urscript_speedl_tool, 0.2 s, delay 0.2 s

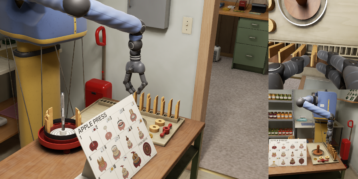R 44 810 1994, 5 100 -1, -91 5 42, 14, tips 0 -19 177, 15 18 178, -15 17 178. Camera 948, 2 37 93, 100 -5 0

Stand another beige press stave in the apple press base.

speedl(in_tool([0.000, 0.000, 0.000, 0.00, 0.00, 0.00]), a=5)
rq_move(235)
set_thumb([0.000, 0.012, 0.000])
set_index([0.000, -0.013, -0.003])
set_middle([0.000, -0.010, 0.000])
